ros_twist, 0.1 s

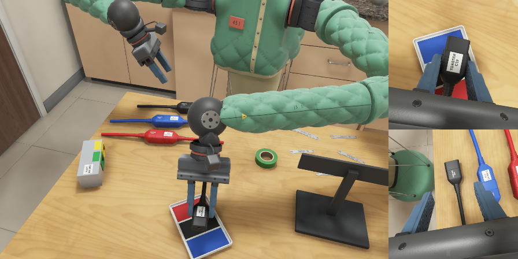R 585 -139 1018, -15 49 -86, 96 29 0, 59. L 949 140 938, 53 16 -83, 30 -95 0, 35. Camera 1302 281 1517, -68 -30 -67, -41 91 0

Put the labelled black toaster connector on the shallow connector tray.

right_twist: {linear: {x: 0.000, y: 0.000, z: 0.000}, angular: {x: 0.00, y: 0.00, z: 0.00}}
right_gripper: {position: 0.059}
left_twist: {linear: {x: -0.004, y: -0.007, z: -0.033}, angular: {x: 0.00, y: 0.00, z: 0.00}}
left_gripper: {position: 0.000}
